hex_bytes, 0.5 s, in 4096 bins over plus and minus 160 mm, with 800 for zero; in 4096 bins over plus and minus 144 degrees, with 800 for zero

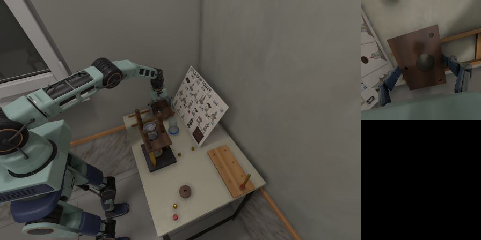R -162 849 862, 0 100 0, -93 0 -38, 121. Base. Camera 874, -3 74 67, 100 4 0

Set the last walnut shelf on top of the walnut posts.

91886A24B7FF7FD7F9311800800800
